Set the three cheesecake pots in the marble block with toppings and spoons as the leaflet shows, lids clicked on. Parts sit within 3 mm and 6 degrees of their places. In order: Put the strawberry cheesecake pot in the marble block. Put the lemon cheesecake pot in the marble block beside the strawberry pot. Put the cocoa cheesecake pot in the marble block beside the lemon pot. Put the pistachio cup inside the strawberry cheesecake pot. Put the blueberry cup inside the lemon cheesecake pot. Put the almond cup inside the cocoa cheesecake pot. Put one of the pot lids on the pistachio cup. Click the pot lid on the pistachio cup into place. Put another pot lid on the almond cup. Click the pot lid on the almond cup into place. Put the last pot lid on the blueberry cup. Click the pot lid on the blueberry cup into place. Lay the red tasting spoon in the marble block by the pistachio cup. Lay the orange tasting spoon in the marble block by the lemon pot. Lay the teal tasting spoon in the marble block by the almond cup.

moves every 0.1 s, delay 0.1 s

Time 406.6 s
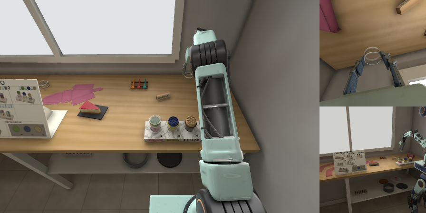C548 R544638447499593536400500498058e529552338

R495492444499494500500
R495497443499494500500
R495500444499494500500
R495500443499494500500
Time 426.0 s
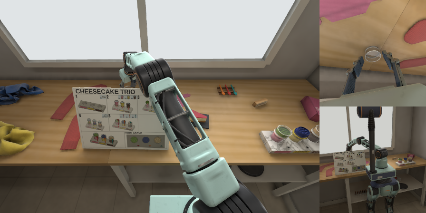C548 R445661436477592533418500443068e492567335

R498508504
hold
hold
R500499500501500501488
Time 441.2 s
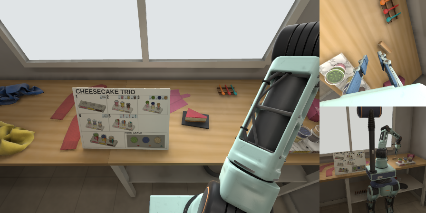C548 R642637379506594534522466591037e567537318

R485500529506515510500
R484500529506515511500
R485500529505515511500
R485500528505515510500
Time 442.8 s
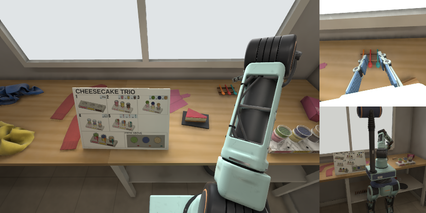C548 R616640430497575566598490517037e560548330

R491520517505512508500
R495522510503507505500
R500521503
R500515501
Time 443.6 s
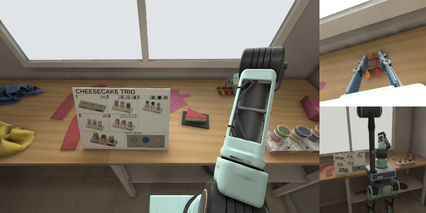C548 R612653438500571571600500500037e562556334

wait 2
R500507499500500500484
R500515499
R500521499500501500500
R500522499500501500491e502513505
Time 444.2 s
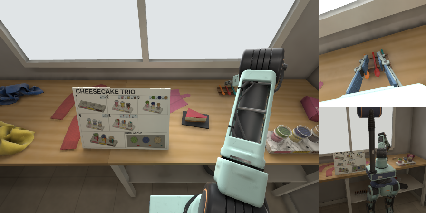C548 R612656437500571571600500500026e562558334

R500520499
R500513500
R500506500
hold
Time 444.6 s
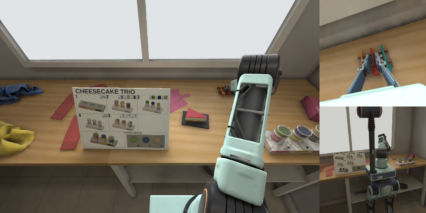C548 R612664437500571571600500499017e563562335

R500500500
R500500500500500500489
hold
hold
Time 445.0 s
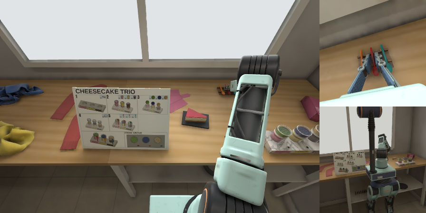C548 R612664437500571571600500499012e563562336

hold
hold
R500500500500500500497
hold
hold
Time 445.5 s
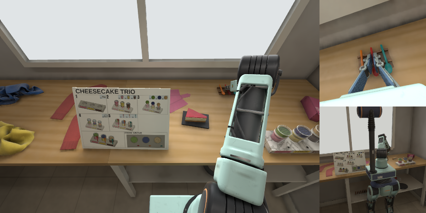C548 R612664437500571571600500499007e563562336

R500486500
R500471500500499499500
R500462499500496496500
R500464499500493493500
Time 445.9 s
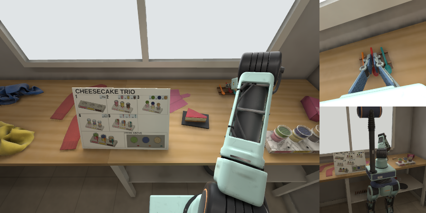C548 R612658437500571571600500500007e562559334

R500465501500489489500
R499468500500487487500
R500470498500486486500
R502470494500486486500
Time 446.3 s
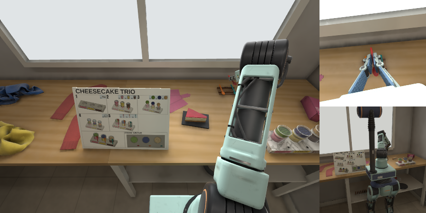C548 R611643437501570571598485514007e559550331

R504472489500486487500e495483491
R506476484500487487500
R508481479500486486500
R508484476500486486500
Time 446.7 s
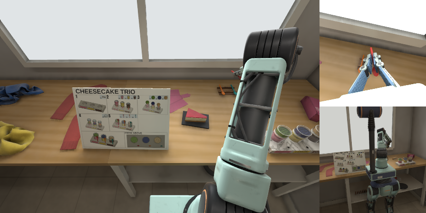C548 R613631433501571571588466534007e557542327

R509488474500486487500
R509491473500486487500
R511495471500486486500
R511497471500487486500
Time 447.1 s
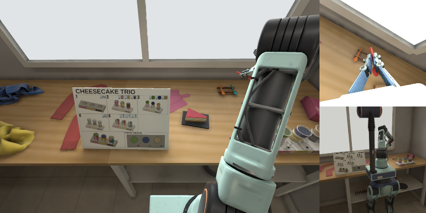C548 R617626422500570571570449550007e559535320

R510498471500487486500
R509499472500486487500
R511500471499486486500
R511500471499486486500
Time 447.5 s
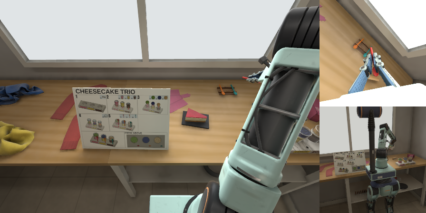C548 R621624409501570571547437562007e562529313

R510500471500486486500
R510501471500486486500
R510500472500486487500
R510500471500486487500
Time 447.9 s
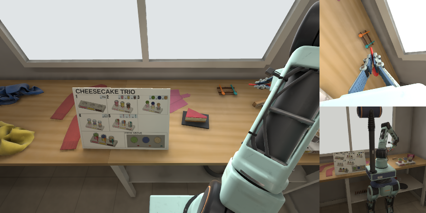C548 R626625396501570571519430569007e564526307

R511500471500487486500
R510501471499487486500
R510501471499486486500e503496491
R510500471500486486500e504497492
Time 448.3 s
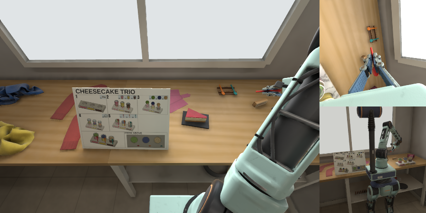C548 R630625383501570571490429570007e567523301

R510500471500486487500
R510500471500486487500
R511501471500487486500
R510501471500487486500
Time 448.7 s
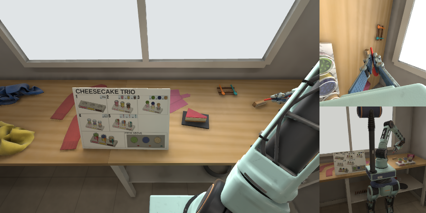C548 R634625371500570571461434565007e569522297

R510500471500486486500
R510500471499486486500
R511500471499486486500
R510501471500486486500
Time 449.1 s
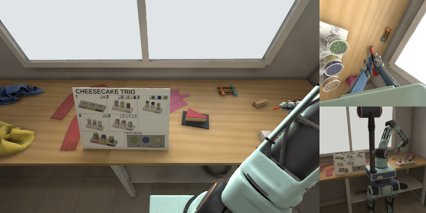C548 R639625358500570571436445555007e571521292

R511503471500486486500
R510503471500487486500
R510505471500487486500
R510507471500486487500
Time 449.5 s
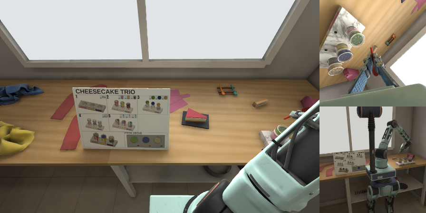C548 R643626345500570571417461539007e575521288

R510511473499486487500
R510513475499486486500
R508517477500486486500
R507522480500487486500
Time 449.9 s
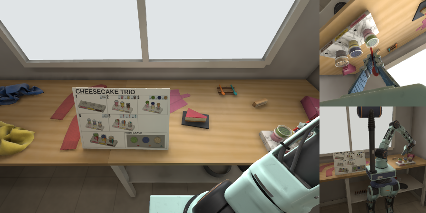C548 R647630334500571571404479520007e580523284

R505526486500488487500
R503528492500490489500
R502526496500494493500
R500523499
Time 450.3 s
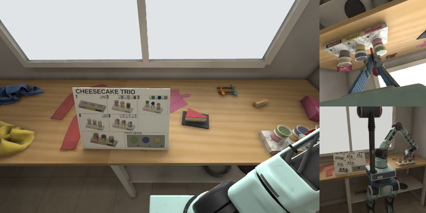C548 R650640327500571571400498502007e588528282

R500515500
R500508500
hold
hold
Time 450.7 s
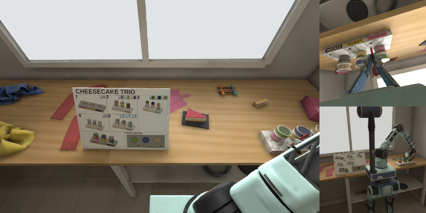C548 R650647327500570571400500500007e591532283

hold
hold
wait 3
R499506500499500500500
R498512500499499500500
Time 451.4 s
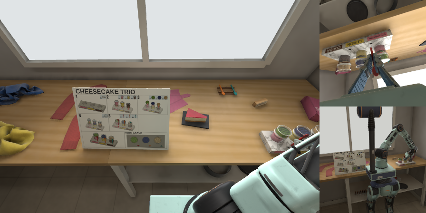C548 R650648327500571571400500501007e591532283

R498515501
R499515500
R499515500
R500514500e505509505
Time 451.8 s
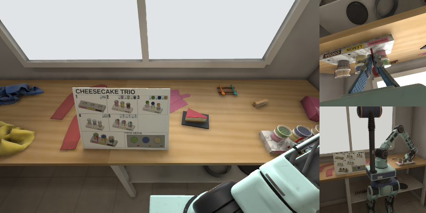C548 R649654327500571570400500500007e594535284

R501509500
R500505500
R500501500
R500501500499500500506
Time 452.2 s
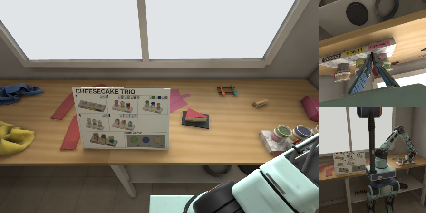C548 R649657327500571570400500500007e596538285

hold
hold
hold
R500500500500500500509
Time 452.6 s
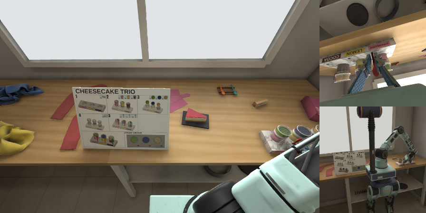C548 R649658327500572570400500499013e596538285

hold
hold
hold
hold
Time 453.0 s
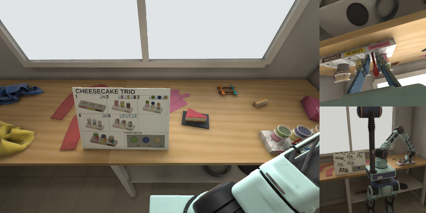C548 R649658327500572570400500499022e596538285

hold
hold
hold
hold
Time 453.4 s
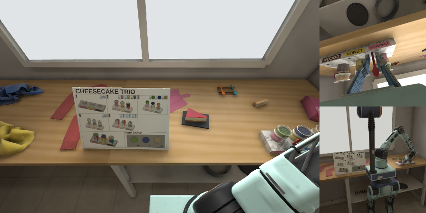C548 R649658327500572570400500499022e596538285

hold
hold
hold
hold
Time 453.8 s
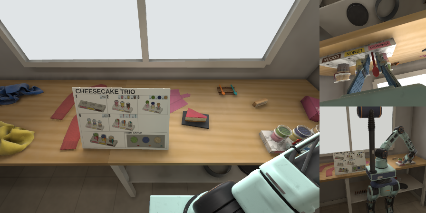C548 R649658327500572570400500499022e596538285

hold
R500489491
R500477484500501501500
R500468484500505505500
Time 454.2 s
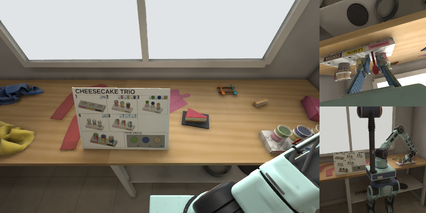C548 R649654324500572570400500500022e595537284

R500466490500509509516
R499467499500512512500
R499469506500513514500
R500475517500513514500
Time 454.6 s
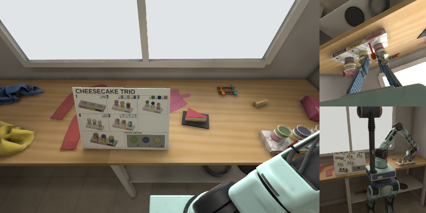C548 R649640322500572570402486514033e588528282

R501483526500513514500
R500489532500514514500
R500492534500514514500
R500495534500514514500
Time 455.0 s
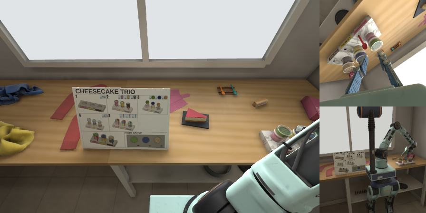C548 R649633333500572570412467534038e583525285

R501497534500514514500
R501499534500514513500
R501499533501514513500
R500499534501514514500
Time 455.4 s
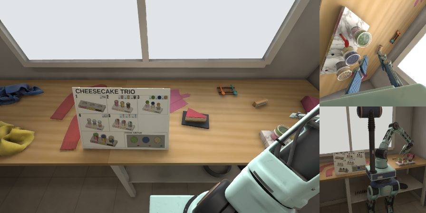C548 R649632348499572570429450551038e581527291

R500500533500513513500
R500500535500513513500e497508518
R500499534500514514500
R500500533500514514500
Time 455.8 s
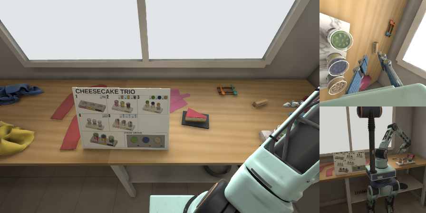C548 R649632363499571570452438562038e581530297

R500500533500514513500
R500500534500514513500
R500500534500514513500
R500500533500514514500
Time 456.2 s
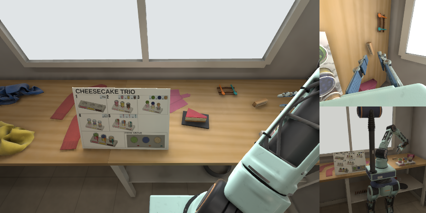C548 R650632377499571570480431570038e580534304

R499500534500514514500
R497500533500514513500
R495500534501514513500
R493500533501514513500
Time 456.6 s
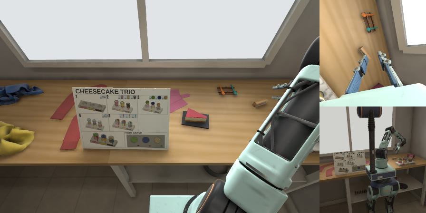C548 R649632390499572570505430572038e579539310

R491500532500514513500
R487499531500514514500
R485499529500514514500e488507515
R483500528500514514500
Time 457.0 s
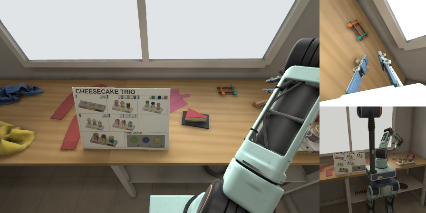C548 R645632404499571570533434567038e577543316

R480500528500514513500
R478500525500514513500
R475500523500514513500
R473500521500514514500
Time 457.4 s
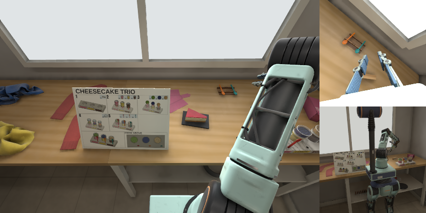C548 R635632417499571570562445556038e571545322

R472500520500514514500
R472500518500513513500
R471500517500513513500
R471502516500514514500
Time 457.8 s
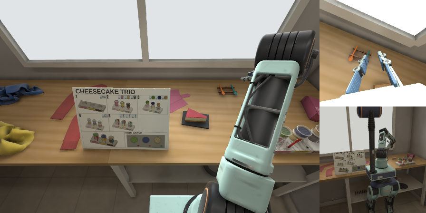C548 R623632426500571570582460541038e564544325

R471505516500514514500
R471508516500513513500
R472511515500513513500
R475516514500514514500
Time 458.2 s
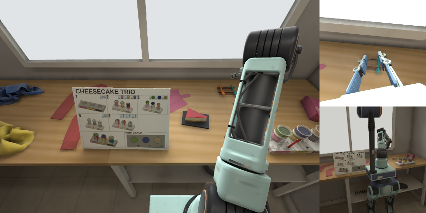C548 R611634433500571571595478522038e557543328

R478521512500513513500
R484526509500512512500e494513511
R490528506500510510500
R496527503500506506500
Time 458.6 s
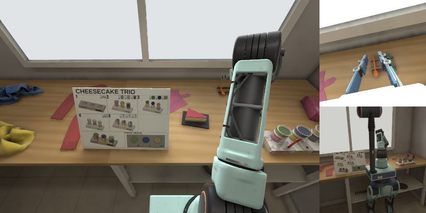C548 R602644437500571571600497503038e553547332

R499523500
R500515500
R500508500
hold
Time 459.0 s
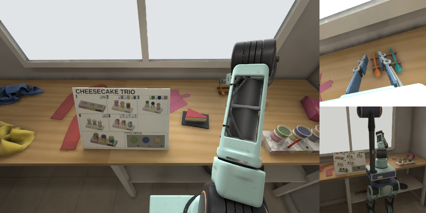C548 R602653438500571571600500500038e555552334

hold
hold
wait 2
R500507499500500500484
R500515499
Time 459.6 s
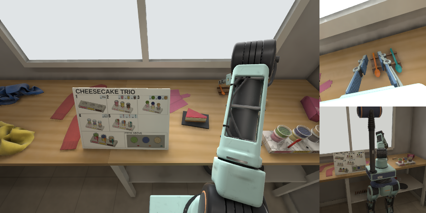C548 R602653438500571571600500500037e555552334

R501521499
R501521499500501500494
R500518499
R499514500
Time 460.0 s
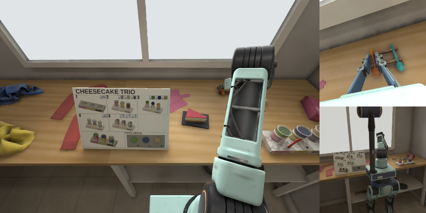C548 R602662437500571571600500499018e557556335

R500506500
hold
hold
R500500500500500500488
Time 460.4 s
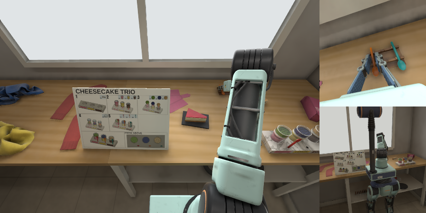C548 R602664437501571571600500499018e558558336

hold
hold
hold
hold
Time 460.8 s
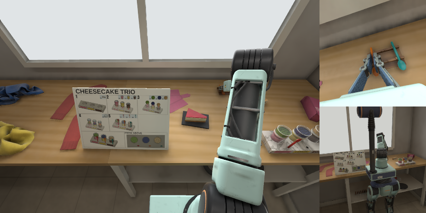C548 R602664437501571571600500499007e558558336

hold
R500486500500500500497
R500471500500499499500
R500461500500496496500e489479493
R499462499500493493500
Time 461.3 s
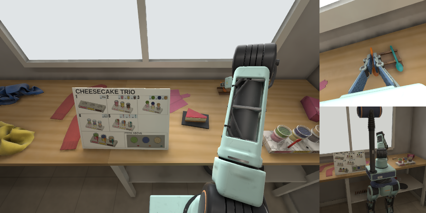C548 R602656437501570571600499500007e557554335

R500464500500489490500
R501465499500487487500
R503466497500486486500
R504468493500486486500
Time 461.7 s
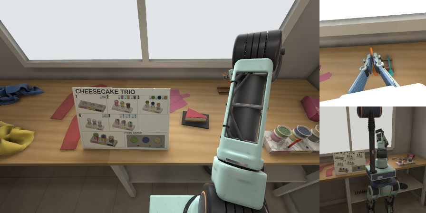C548 R602640437500570571597482517007e552546331

R509472487500486486500
R512477481500486487500
R515482477500487487500
R516486475500487486500
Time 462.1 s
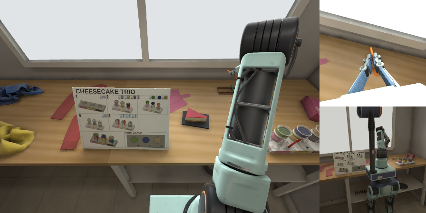C548 R606629430500570571586463536007e552538326

R517491473500486486500
R518494472500486487500e507490488
R519497472500486487500
R517498472500486486500
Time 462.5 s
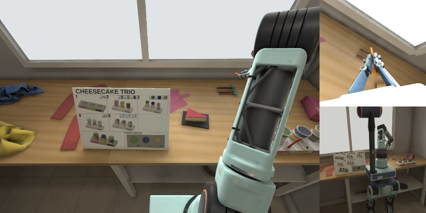C548 R613625419500570571568447552007e555532319

R518500471500486486500
R518500472500486486500
R519501472499487486500
R518501472500487486500
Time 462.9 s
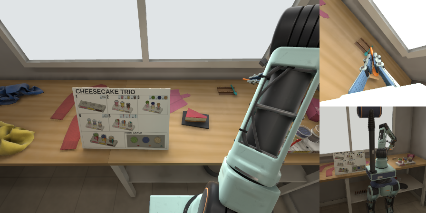C548 R620625408500570571546437562007e560529314

R518500471500486486500
R519500471500486486500
R518501471499486487500
R518501472500486487500
